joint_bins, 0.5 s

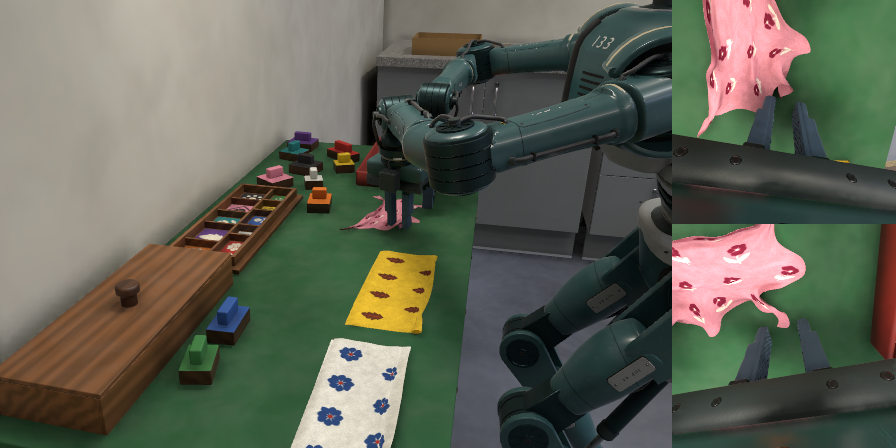R joints 79 26 -93 107 -102 85 81, 394 -53 19, 0 1 -100, 1 -100 -1, 30. L joints 76 32 -87 101 82 -84 -40, 433 84 24, -4 -9 -100, -94 33 1, 21. Torso joints 314. Base. Camera 275 1178 490, 23 -89 -40, -97 -25 0

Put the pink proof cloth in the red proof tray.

126 128 127 127 126 126 128 70 126 126 125 126 123 129 123 48 128 128 128 128
